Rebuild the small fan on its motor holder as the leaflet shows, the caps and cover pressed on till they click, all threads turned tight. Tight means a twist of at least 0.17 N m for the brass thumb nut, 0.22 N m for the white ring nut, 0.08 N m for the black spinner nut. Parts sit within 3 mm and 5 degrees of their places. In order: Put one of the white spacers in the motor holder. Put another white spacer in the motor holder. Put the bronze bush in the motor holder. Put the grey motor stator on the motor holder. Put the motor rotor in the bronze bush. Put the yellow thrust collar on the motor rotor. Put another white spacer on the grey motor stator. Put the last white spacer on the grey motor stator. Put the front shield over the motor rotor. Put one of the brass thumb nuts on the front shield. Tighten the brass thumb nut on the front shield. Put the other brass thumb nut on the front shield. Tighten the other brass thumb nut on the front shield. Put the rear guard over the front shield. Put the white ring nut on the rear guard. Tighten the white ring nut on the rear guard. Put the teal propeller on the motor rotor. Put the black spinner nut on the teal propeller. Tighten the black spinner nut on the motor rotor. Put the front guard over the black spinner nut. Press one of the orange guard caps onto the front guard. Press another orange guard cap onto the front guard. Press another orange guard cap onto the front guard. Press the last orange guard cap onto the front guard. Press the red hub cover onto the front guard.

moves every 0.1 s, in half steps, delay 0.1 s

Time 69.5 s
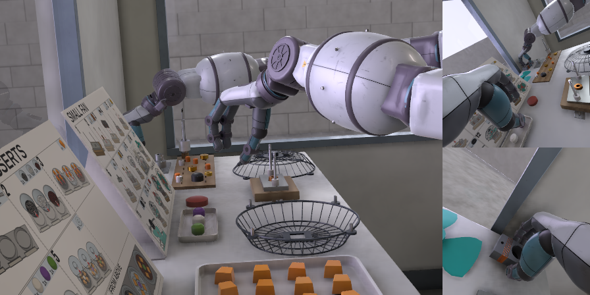C511 R423586654484599501402484508057t522519653i534596655m509597655e569528679 L503558540476594524566534433040t522472653i530412654m506412654e590528410

Rt500504500
Rt500504499i500497499m500497499
Rt501514498i499491499m500492499
Rt502525495i499485498m500487497
R500490500t502528494i499484498m500486497
R500476500t502529493i499483497m500485496
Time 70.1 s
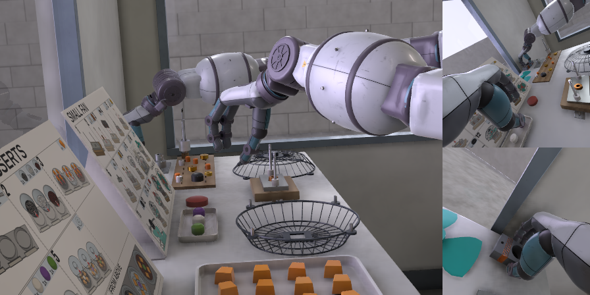C511 R423586655485599501401485508051t522524653i534595655m509595654e569528679 L503558540476594524566534433040t522472653i530412654m506412654e590528410

R500456500e503474506
R500436500i498485497
R502436500
R504454497
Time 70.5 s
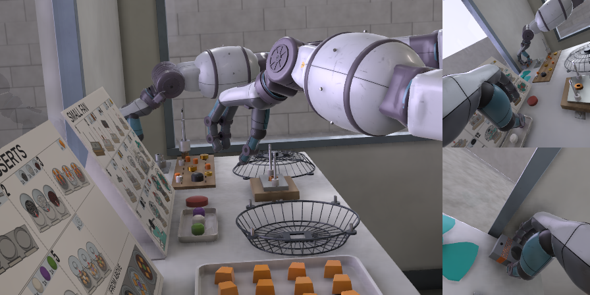C511 R423580655485599501402484508050t521523653i534594655m510594654e569525680 L502558541476594524566534433040t522472653i530412654m506412654e589528410

hold
hold
hold
hold
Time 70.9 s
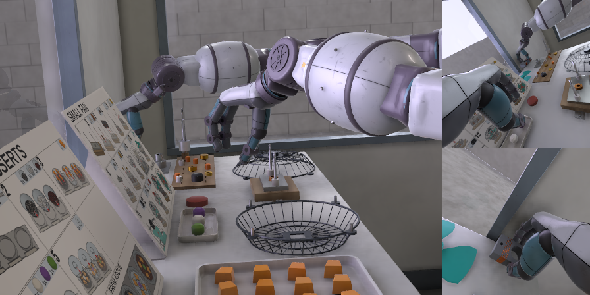C511 R423577655485599501401485508050t521523653i534594655m509594654e569524680 L502559541476594524566534433040t522472653i530412654m506412654e589528410

hold
R504486497
R504486497
hold
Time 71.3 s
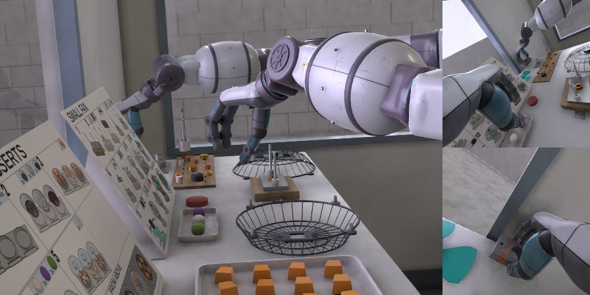C511 R423576654484599501402484508050t521523653i534594655m509594654e569523680 L503558541476594524566534433040t522472653i530412654m506412654e589528410

hold
R504484499
R505462495
R514438489
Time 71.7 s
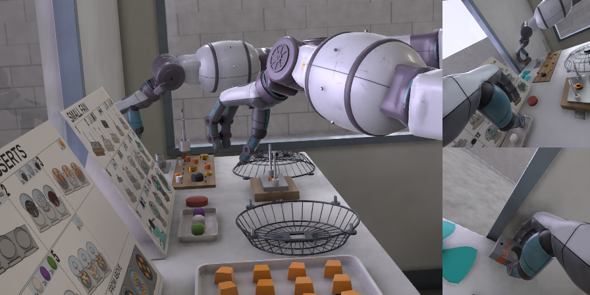C511 R423575654485599501401485508050t521523653i534594655m509594654e570523681 L502559541476594524566534433040t522472653i530412654m506412654e589528410

R539434469502498500500e521470529
R571450451502498498500e536472546
R589470438e541480552
R590476436499498496500e543484547
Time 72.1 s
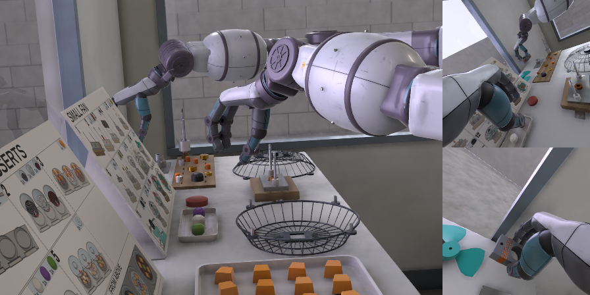C511 R433566648485599502401485507050t521523653i534594654m509594654e573519686 L503558540476594524566534433040t522472653i530412654m506412654e589528410

R590480434499496496500t503530493m499487497e540486542
R592480433499496496500e532486535
R592478435499496496500e532488531
R592478435e527488526
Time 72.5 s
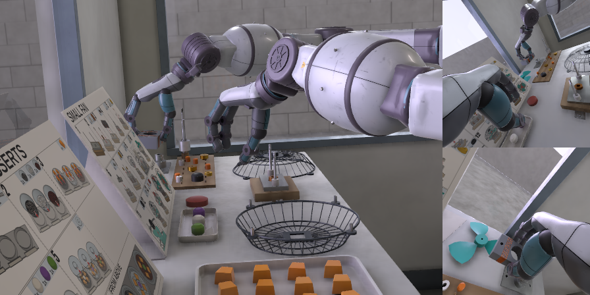C511 R453563633486599502401486504050t522523653i533594654m509594655e583516696 L503559540476594524566534433040t522472653i530412654m506412654e590528410

R590476434499498496500e522486521
R592480433501496494500e517490515
R590476434e514488512
R592476435e514486512
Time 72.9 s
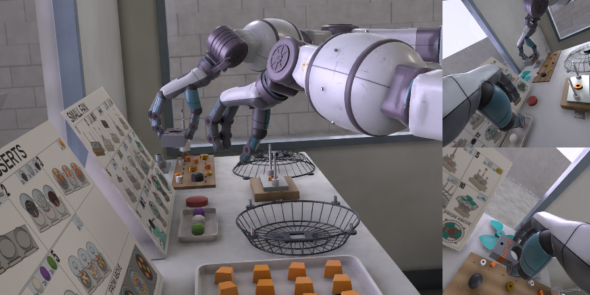C511 R471560621488599502401488503050t522523653i533594654m509594655e588514700 L502558540476594524566534433040t522472653i530412654m506412654e590528410

R594480433499498496500e510490508
R592480433499496494500e505488503
R590478434e502482500
R590478436501496496500e500482498
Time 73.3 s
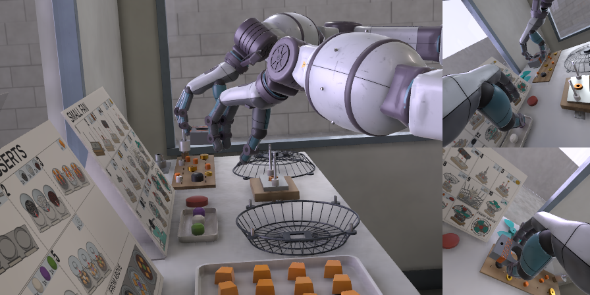C511 R489557608489599501401489501050t522523653i533594654m509594655e589512702 L503558541476594524566534433040t522472653i530412654m506412654e589528410

R592478433e495484495
R590480434501498496500e488488490
R590480434499498496500e485486486
R588480434499496494500e483480483
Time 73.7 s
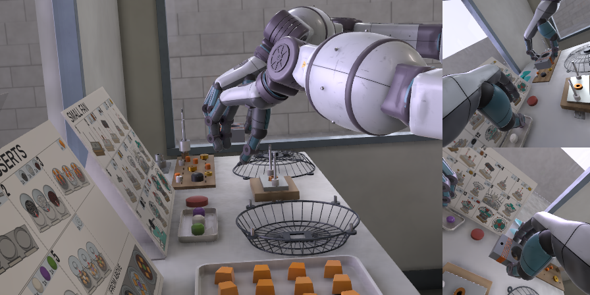C511 R507555595491600501400491499050t522523653i533594654m509594655e588510701 L503558540476594524566534433040t522472653i530412654m506412654e589528410

R590478434e478482477
R585484439501498496500e476482478
R563504455e478494479
R536520472e483504485
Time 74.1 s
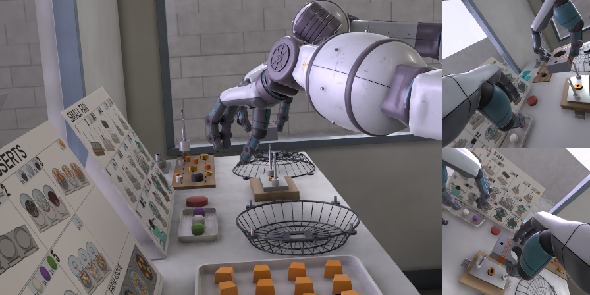C511 R524553584492600501400492497050t522523653i533594654m509594655e584507697 L503558540476594524566534433040t522472653i530412654m506412654e589528410

R514522489e493508497
Re498502498
hold
hold
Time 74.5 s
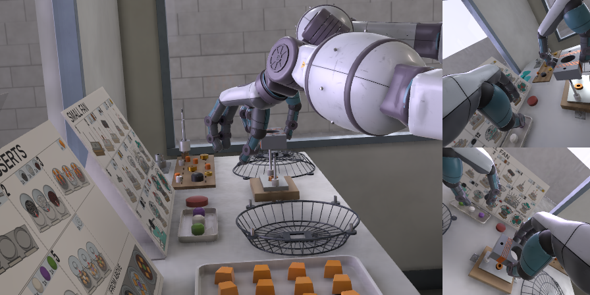C511 R525557583493600501400493498050t522523653i533594654m509594655e583509696 L503558541476594524566534433040t522472653i530412654m506412654e590528410

R502492498500498500500
hold
hold
R500496500
R500498500502498500500
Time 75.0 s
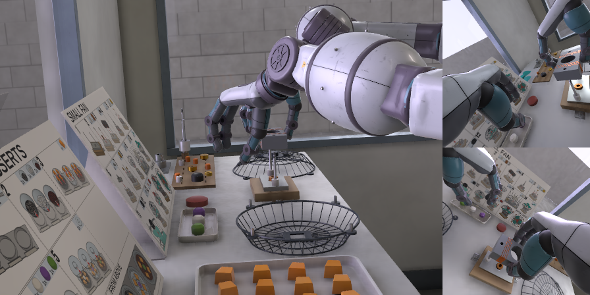C511 R525557582493600501400493497050t522523653i533594654m509594655e583509696 L503558540476594524566534433040t522472653i530412654m506412654e590528410

R500502498
R502502498502498500500
R502504498
R502502500
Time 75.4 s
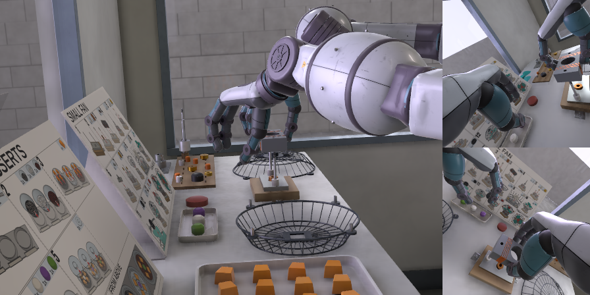C511 R525559582494600502400494495050t522523653i533594654m509594655e583510696 L503558540476594524566534433040t522472653i530412654m506412654e589528410

R502500500
hold
hold
hold
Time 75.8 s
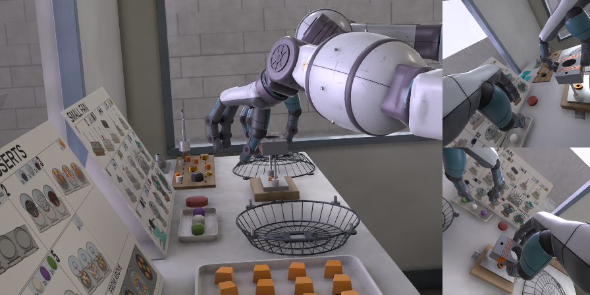C511 R525560582494600502400494495050t522523653i533594654m509594655e583510696 L503558540476594524566534433040t522472653i530412654m506412654e590528410

hold
hold
R500494500
R500496500
hold
Rt501530492i499486497m499487496
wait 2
R502514502e503504504
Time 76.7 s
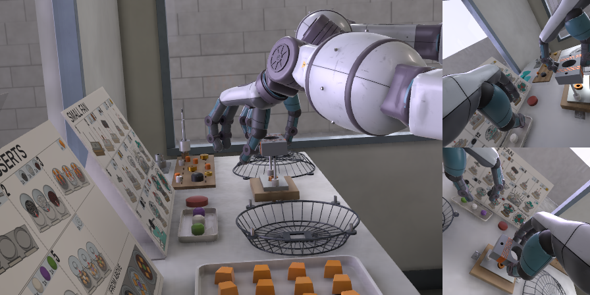C511 R525561582494600502400494495050t521524653i533594654m508594655e583511696 L503558540476594524566534433040t522472653i530412654m506412654e590528410

R502538502e500518500
R502554502e501528504
R500552500e498530498
R500538500500500502500e500520500
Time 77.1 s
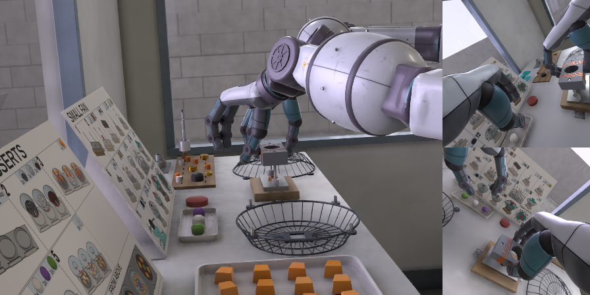C511 R525568582494600502400494495050t521524653i533594654m508594655e583514696 L503559540476594524566534433040t522472653i530412654m506412654e590528410

R502526500e500514500
R502510500e500506498
Re500502500
hold
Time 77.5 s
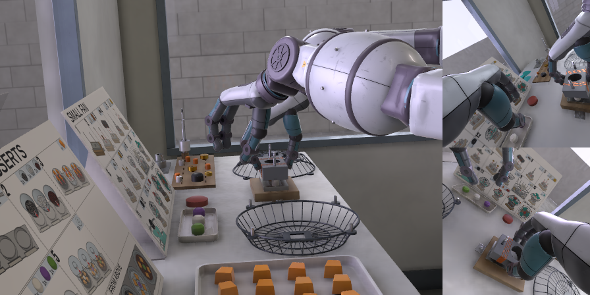C511 R525575582493600503400493495050t521524653i533594654m508594655e583518696 L503558540476594524566534433040t522472653i530412654m506412654e589528410

hold
R500502500t500515497i500493499m500493498
Rt500499500i500499500m500499500
Ri500501500m500501500
Ri500501500
R502502500t500501500i500501500m500501500
Rt500499500i500501500m500501500
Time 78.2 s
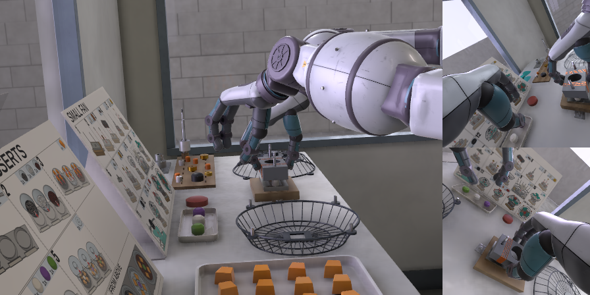C511 R525575582493600502400493495054t521521653i534596654m508596655e583518696 L503558540476594524566534433040t522472653i530412654m506412654e589528410

Rt500496500i500505500m500505500
Rt500492500i500508500m500508500
Rt500494500i500506500m500506500
Rt500497500i500502500m500501500
Ri500498500
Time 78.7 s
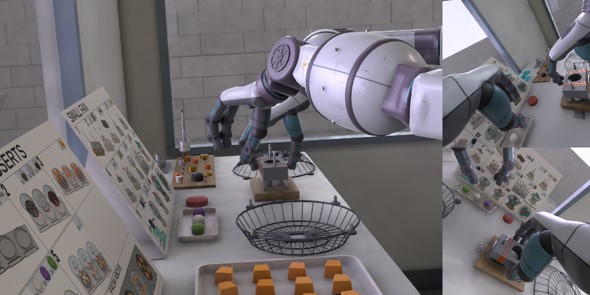C511 R525575582493600503400493495068t521514653i534602654m508602655e583518696 L503558540476594524566534433040t522472653i530412654m506412654e589528410

Rt500501500m501498500
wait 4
R498502500
hold
hold
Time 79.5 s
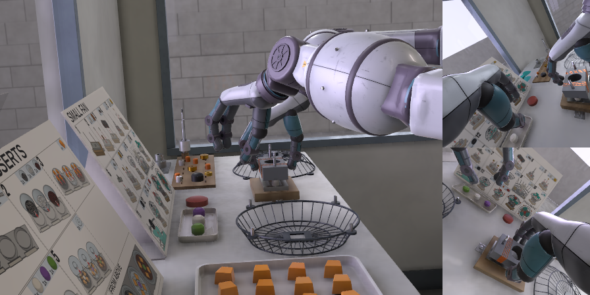C511 R525575582493600503400493495066t521515653i534601654m509601655e583518696 L503558540476594524566534433040t522472653i530412654m506412654e589528410

hold
R500484500
R500468500
R498462500e500474498
R498470502
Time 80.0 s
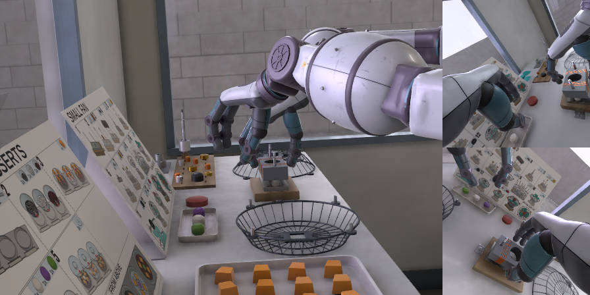C511 R525572582493600502400493495066t521515653i534601654m509601655e583517696 L503558540476594524566534433040t522472653i530412654m506412654e589528410

R498480500
hold
R500498500
hold
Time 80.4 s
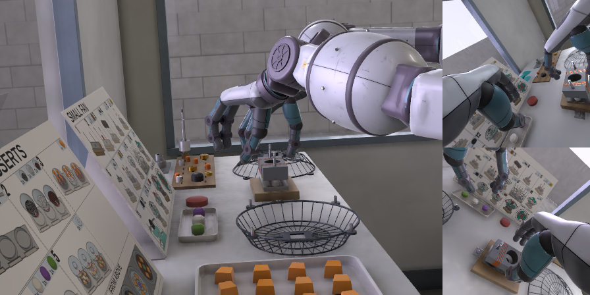C511 R525568583493600503400493495066t521515653i534601654m509601655e583514696 L503558540476594524566534433040t522472653i530412654m506412654e589528410

hold
Rt500499500i500501501m500499499
Rt500493501i497508502m498486494
Rt500483501i494516501m498464475
Rt500477499i491523498m499458453
Rt501479497i493517497m500471449
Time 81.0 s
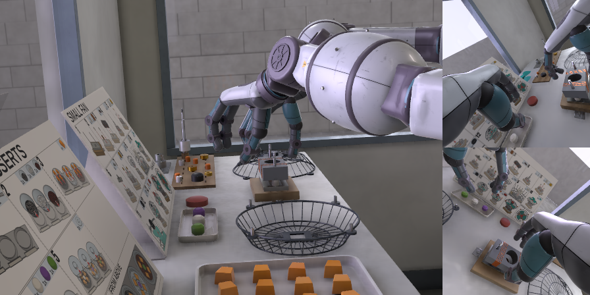C511 R525568583493600503400493495070t521503654i529614656m508573638e583514696 L503558540476594524566534433040t522472653i530412654m506412654e589528410

Rt500487498i494511497m501489470
Rm501497489
Rm501500495
hold
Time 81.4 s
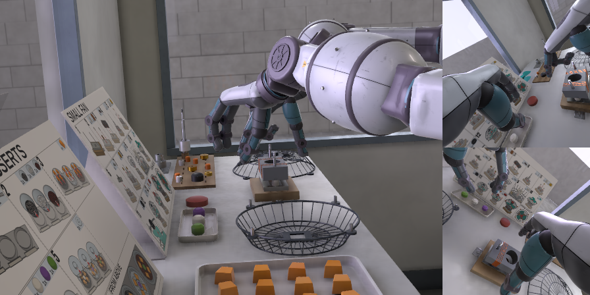C511 R525568583493600503400493495085t521486652i522629653m508554597e583514696 L503558540476594524566534433040t522472653i530412654m506412654e589528410

Rm500501497
hold
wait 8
R489488518500498500500t500505501i499495501
R475476541502494500500t500508501i499489502
